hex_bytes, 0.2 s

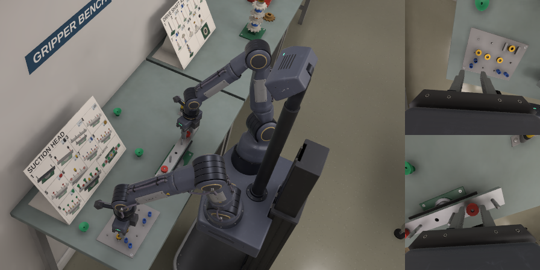R 105 1465 1187, 0 100 1, 66 -1 75, 37. L -110 1439 704, 0 100 0, 26 0 97, 37. Base. Camera 1571, 9 77 63, 99 -12 0

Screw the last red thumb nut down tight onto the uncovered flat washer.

7FE7F98057FC7EF2C3AAC800800800800800800A8B800800800
